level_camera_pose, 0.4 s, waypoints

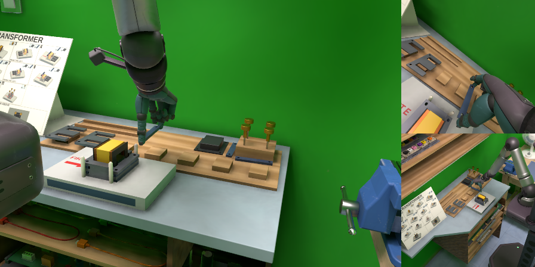R -105 264 712, -8 100 3, 20 -1 98, 96, tips 12 2 126, 23 119 118, 4 108 125, -10 40 66, -21 39 60. Base. Camera 361, 2 34 94, 100 -6 0
R474566428492600503520499598096t500500500i500500500m500500500r500500500l500500500 B500500500

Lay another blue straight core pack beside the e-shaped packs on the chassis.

R469569405481598507523498597081t500513500m500488502r500499500
